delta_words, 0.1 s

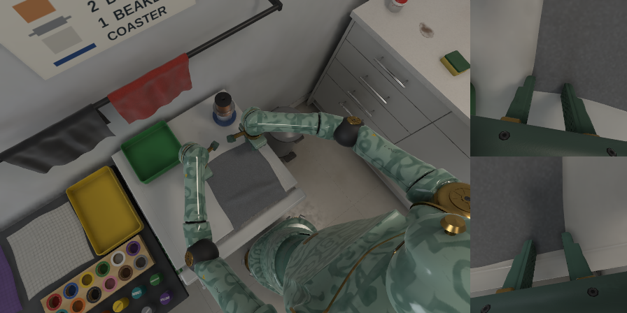R 68 932 353, 1 100 0, -57 0 82, 33. L -121 932 234, 1 100 0, 57 0 -82, 33. Base. Camera 1795, 0 95 31, 100 0 0

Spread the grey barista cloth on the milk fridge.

R right 1 down 3 tipaway 0 close 2 L down 4 tipaway 0 close 2 B500500500
